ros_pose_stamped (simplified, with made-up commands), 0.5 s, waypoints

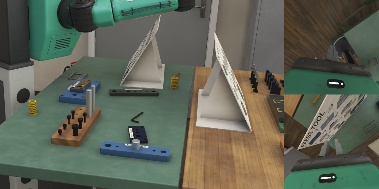R 508 -197 294, 0 0 -100, -99 13 0, 22. L 481 264 182, 0 0 -100, -30 -96 0, 0. Base. Camera -1072 -1442 582, 75 57 -34, 62 -78 5
right_pose: {position: {x: 0.5081, y: -0.1974, z: 0.2938}, orientation: {x: -0.661, y: 0.750, z: -0.002, w: 0.001}}
right_gripper: {position: 0.0223}
left_pose: {position: {x: 0.4809, y: 0.2635, z: 0.1816}, orientation: {x: 0.989, y: -0.149, z: 0.001, w: 0.002}}
left_gripper: {position: 0.0000}
base: {forward: 0.0000, left: 0.0000, turn_left: 0.000}

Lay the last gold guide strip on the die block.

right_pose: {position: {x: 0.5279, y: -0.3188, z: 0.3238}, orientation: {x: -0.409, y: 0.912, z: -0.002, w: 0.002}}
right_gripper: {position: 0.0293}
left_pose: {position: {x: 0.4810, y: 0.2627, z: 0.1819}, orientation: {x: 0.989, y: -0.149, z: 0.001, w: 0.001}}
base: {forward: 0.0001, left: 0.0000, turn_left: 0.001}
